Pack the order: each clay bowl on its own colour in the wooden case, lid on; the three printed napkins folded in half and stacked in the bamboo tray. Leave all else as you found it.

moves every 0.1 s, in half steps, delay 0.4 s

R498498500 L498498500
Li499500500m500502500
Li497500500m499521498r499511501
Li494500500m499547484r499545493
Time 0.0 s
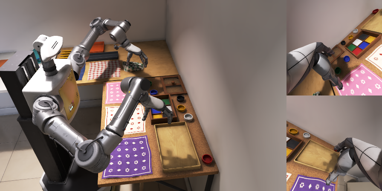C539 R507704455500600500600500492104t509490633i525612635m507613635r489613631e444680383 L480704580500600500400500508104t509510633i525388635m506387635r489387631e413667657

Li493500500m500557458r500563468
Lm501540455r501552444
Lm501516469r502523451
Lm501504488
Lm500501493r500499492
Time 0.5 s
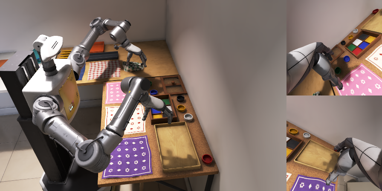C539 R507704455500600500600500492104t509490633i525612635m507613635r489613631e444680383 L480704580500600500400500508087t509510633i520388635m505425625r487420629e413667657

Lm500500495
Ri499500500m500498500 Lr500500499
Ri497500500m499479498r500489501
Ri494500500m498453484r499455493
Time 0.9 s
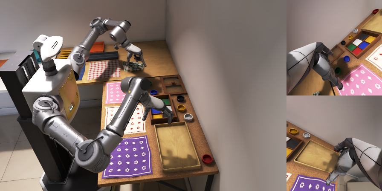C539 R507704455500600500600500492104t509490633i525612635m507613635r489613631e444680383 L480704580500600500400500508072t509510633i517389635m507453585r489457573e413667657

Ri493500499m500443458r499437468
Rm501460455r500448443
Rm502484469r500477451
Rm501496488r501496478
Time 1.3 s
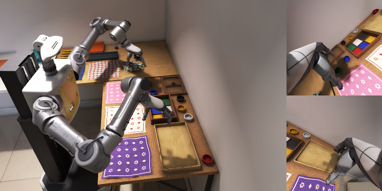C539 R507704455500600500600500492099t509490633i523612635m506598634r489605632e444680383 L480704580500600500400500508073t509510633i517389635m506453581r489457571e413667657

Rm500499493r502500494
Rm500500495r501501497
hold
hold
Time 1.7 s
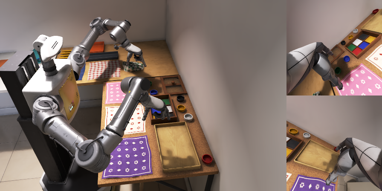C539 R507704455500600500600500492074t509490633i517612634m506547586r488543576e444680383 L480704580500600500400500508073t509510633i517389635m506453581r489457571e413667657

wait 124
R501500496500502498500t501504501i500493502 L498500500t500496501i499502501
R507504493502506498500t501507501i499489502 L500504502500498500500t501493501i499505501
R518508486504510499500t501509500i499487501 L503510505500496500500t502490501i500509501
R527512484505514497500t502510500i500489500 L507514507500494500500t502490500i500510500
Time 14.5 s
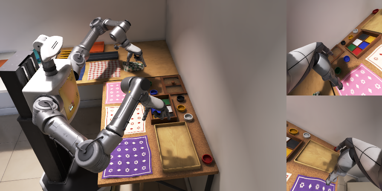C539 R507704455500600500600500492074t509490633i517612634m507547581r489544572e444680383 L480704580500600500400500508073t509510633i517389635m506453581r489457571e413667657

R533516481505518497500t501510500i500490500 L509516509500492500500t501491500i500510500
R538516477505520495500t501510500i500490500 L510518512500490498500t502491500i500509500
R538516475507520495500t502510500i500490500 L510520512500490498500t502491500i500510500
R538516475507522495500t502510500i500490500 L510520512500492500500t502490500i500509500
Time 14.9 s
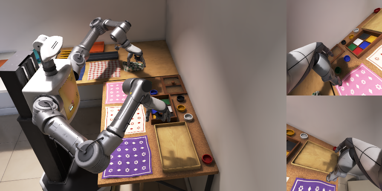C539 R511705454501600502599499486058t510499634i516599636m507547581r489544572e444681383 L481705581500600500400500506059t510501634i516397636m506453581r489457571e413667657

R538516475507522495500t502510500i500490500 L510520512500492500500t502491500i500509500
R540518478505522493500t501510500i500489500 L510520512502490500500t502491500i500510500
R540518478505522493500t501508500i500494500 L508520511502490498500t501492500i500511500
R540518478505520495500t501507500i500496499 L510520512500492498500t501493500i500506500
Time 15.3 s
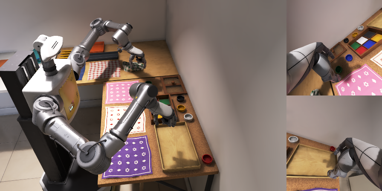C539 R519709449504600506596498472039t512511634i516586636m507547581r489544572e445683384 L484710584500600500400500499041t512489634i516410636m506453581r489457571e413668658

R538516477507520495500t499500500i501494499 L510520512500492500500t501496500i500503499
R538516475507522495500t500511497i502483496m500500497r500500497 L510520512500490500500t500493498i501512497m500500499r500500499
R538516475505522495500t500501500i499500500m500500499r500499500 L510520512500490500500t500501500i500503500m500500499r501500500
R538516477505522493500i499503501m500500501e512520514 L510520512500490500500t500499500m501500500
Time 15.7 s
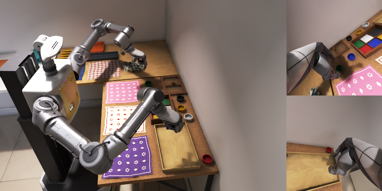C539 R529713445509599510590496456022t514523634i516576636m507547580r489544572e446686385 L487715586500600500400500492024t514478634i516423636m506453580r489457571e414670658

R540516478505522493500t500498501i499509502r500500501 L510520512500490498500t500494499i500503499m500499500
R540518478507522495500 L508520511500492498500t501482496i502517495m500500497r500500497
R538518477507520495500 L508522511500492500500t500500501i499498500m500500501r499500500
R538518477505520495500 L509522509500492500500
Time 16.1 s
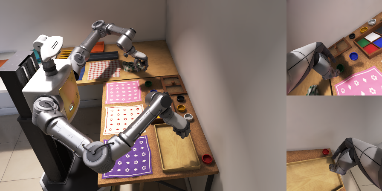C539 R538717440514598512581496442013t515528633i517568634m507547579r489543571e449688388 L489720589500600500401499485017t515474634i517429635m507453580r490457571e414672658

R538518475505522495500 L509522509502492500500m500500502
R538516477507522493500 L507522509502494500500
R540516478507522493500 L505522509500496498500
R538516477505522495500 L501524508500496498500
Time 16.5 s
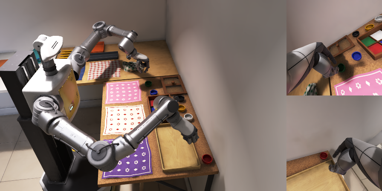C539 R547721435519597515571497430017t515527634i517573635m507547581r489543571e451691391 L492725592500600500402500479007t516467633i517433634m507453579r489457570e415674658

R538516477505522495500 L501524506
R539518480505520495500 L499526504
R539528480505516495500 L499526506
R537534483503510496500 L499524504
